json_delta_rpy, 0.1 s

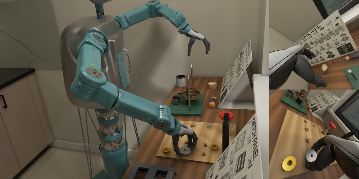R 407 -412 27, 0 0 -100, 80 60 0, 46, tips 15 16 124, 24 77 126, 7 78 125. L 534 177 252, -1 1 -100, -99 -15 1, 86, tips 15 5 124, 24 -95 126, 6 -99 125. Base. Camera 380 -1303 680, -14 91 -39, 99 10 -12

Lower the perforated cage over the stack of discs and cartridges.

{"right": {"grip": 0.41, "index": {"index_x": 0.0, "index_y": -1.8, "index_z": 0.0}}, "left": {"position": {"x": -7.6, "y": 9.5, "z": -10.2}, "rotation": {"roll": 0.8, "pitch": 0.2, "yaw": 3.6}, "grip": 0.75}}
